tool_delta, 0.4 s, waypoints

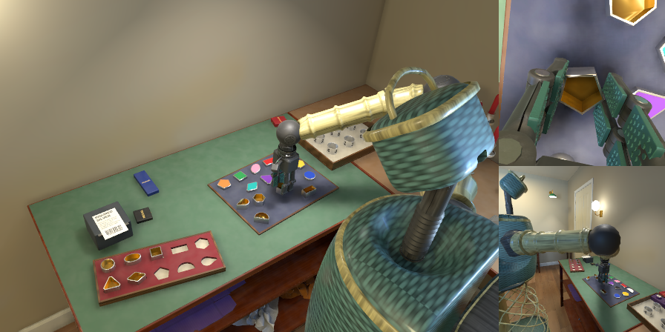R 170 1095 1198, -1 100 -1, -62 0 78, 39. Camera 1156, 3 65 76, 100 -4 0

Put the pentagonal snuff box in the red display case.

R593490466500499505492
